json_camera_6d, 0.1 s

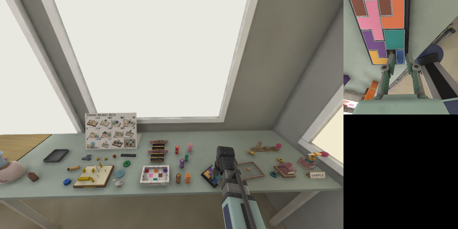R 273 394 701, 0 86 51, 61 40 -68, 28. Base. Camera 740, 0 -86 -51
{"arm": {"position": [0.273, 0.394, 0.701], "rotation": [0.794, -0.312, 0.522, 0.608, 0.403, -0.683], "gripper": 0.028}, "base": [0.000, 0.000, 0.000]}

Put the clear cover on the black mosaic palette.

{"arm": {"position": [0.296, 0.377, 0.700], "rotation": [0.728, -0.352, 0.589, 0.686, 0.370, -0.627], "gripper": 0.028}, "base": [0.000, 0.000, 0.000]}
